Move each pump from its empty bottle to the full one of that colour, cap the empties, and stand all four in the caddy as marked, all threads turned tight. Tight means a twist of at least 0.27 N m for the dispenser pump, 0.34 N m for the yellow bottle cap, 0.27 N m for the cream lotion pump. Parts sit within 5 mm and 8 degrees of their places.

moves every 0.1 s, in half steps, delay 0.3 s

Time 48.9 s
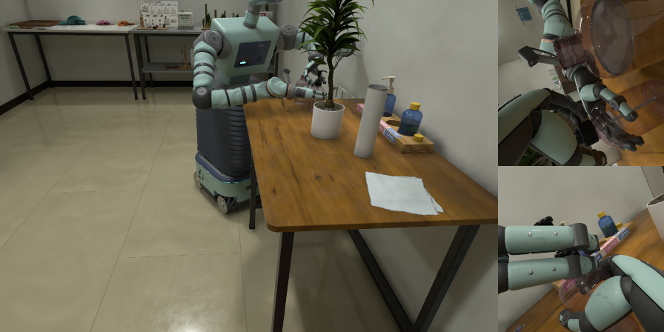C530 R573596573580521557558498419034t515517603i517564604m505563605e453599555 L569584570542553426587500550047t513491605i520431606m506430605e618564668

Li500507500m500506500
Lt499495500i500507500m500506500
Lt499495500i500507500m500506500
Lt500495500i500503500m500506500
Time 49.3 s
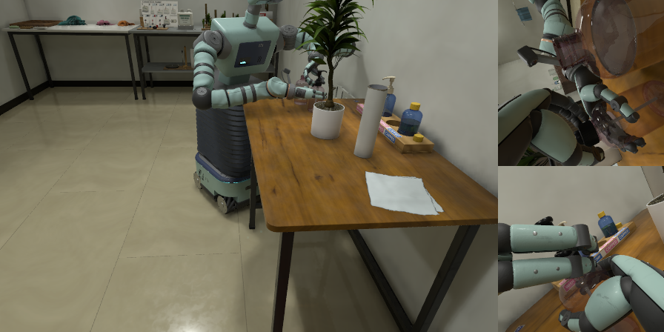C530 R573596573580521557558498419034t515517603i517564604m505563605e453599555 L569584570542553426587500550034t513485605i520439606m506437606e618564668

Lm500506499
Lt501489497i499509498m500505498
Lt503469487i497519493m499514493
Lt506455474i496527488m498522488
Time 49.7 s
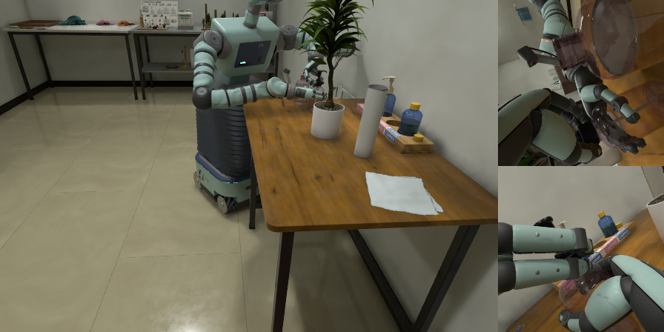C530 R573596573580521557558498419034t515517603i517564604m505563605e453599555 L568584570542553426587500550023t513480605i520444606m506444606e618564668

Lt507452469i495530486m498524486
L499498502500496500500t507452469i496531485m497525486
L496500500500474500500
L493500497501450498500
L494498495501438498500t508453468
L496498494500434500500
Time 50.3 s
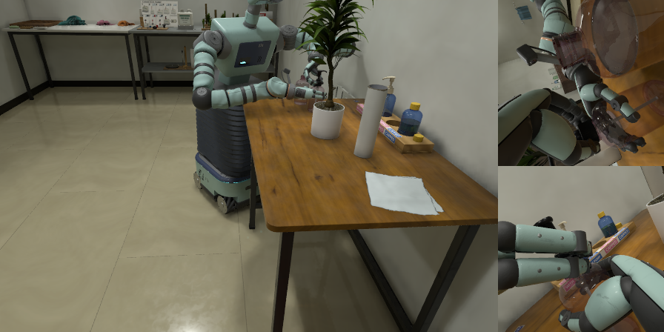C530 R573596573580521557558498419034t515517603i517564604m505563605e453599555 L569584570545553428585500553020t513478604i520444606m506445605e617566665

L496498494500434500500t511451467i496528486m497523487
L498496495499432497500
L499498493500432496500
L497498492502438496500
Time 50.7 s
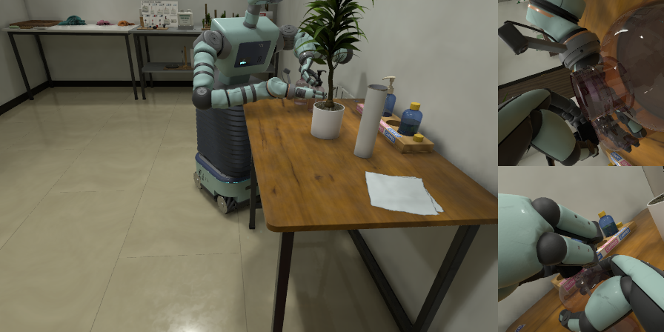C530 R573596573579521558559498419034t515517603i517564604m505563605e453599555 L568585569571554455553501585020t509479604i520446605m506446604e607572647

L497498497501462498500
hold
L499498502
hold
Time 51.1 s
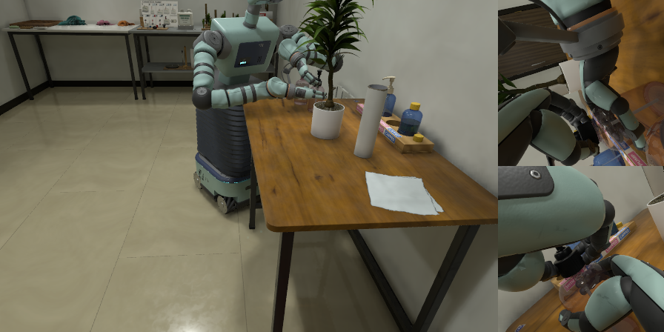C530 R573596573579521557559499419034t515517603i517564604m505563605e453599555 L568584569584554492510500599020t511479605i520446605m507446604e593580634

L499498502501500498500t508458477i496522491m498518491
L499498502501502498500t502484496i499508498m499507498
L499498502500504500500t500501500i501500500m499500500
L499498502500506500500t500501500i501499500m499499500
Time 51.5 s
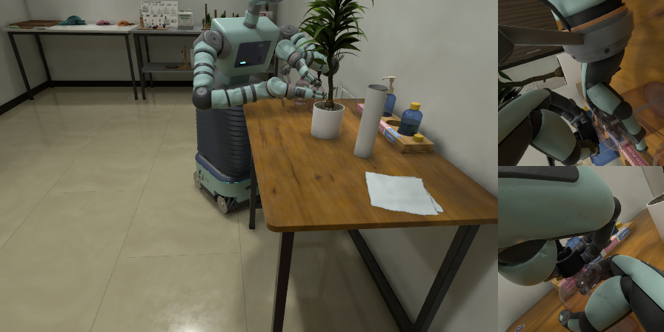C530 R573596573579521557559498419034t515517603i517564604m505563605e453599555 L568584569584553493508500600021t511479605i519446605m508446605e592580633

L499498502502508505500t500501499i500498499m499499499
L504494502505504537500t500501499i500498499m500498499
L508488501508500569500t500504499i500495500m500495500e527492523
L511488500511500584500t501507499i500491500m499490500
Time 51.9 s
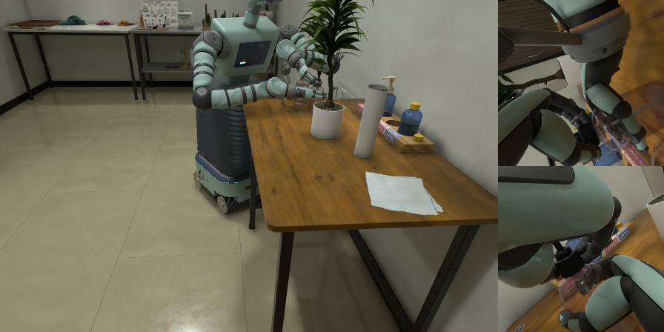C530 R573596573579521557559498419034t515517603i517564604m505563605e453599555 L568584569583554490512500599026t511482605i520444605m507444605e594578634

L513490499511500588500t501504500i500494500m499493500
L513490499509500587500t501500500i500498500m499497500
L513494499510506581500t501498501
L509496500510540551500e496534514
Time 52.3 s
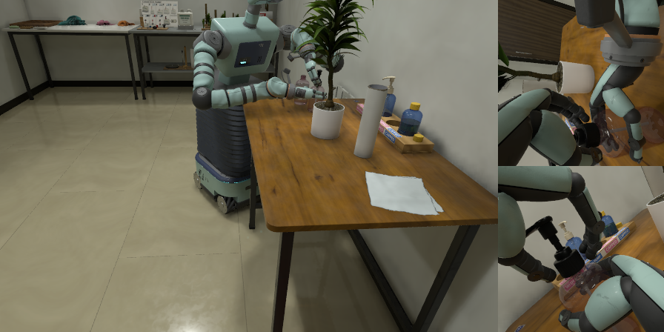C530 R573596573579521557559498419034t515517603i517564604m505563605e453599555 L569584569538592496513500599039t512487604i520436605m506436605e600578640

L504498500504574515500e485524495
L500500500501588503500t500499500
L500500500500592500500e482490472
L502500501498592499500t500499500
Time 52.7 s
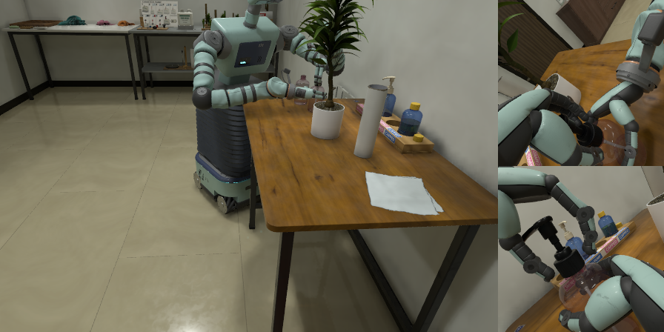C530 R573596573580521557558499419034t515517603i517564604m505563605e453599555 L569583569500600500542500591037t513486605i520437605m506436605e600583643

L500498500500592500500t500497500i500502500m499502500
L500498500501592498500t500492500i500508500m499508500e475450454
L498498499500586500500t500488500i500512500m500511500
L500498500500552500500m500511500
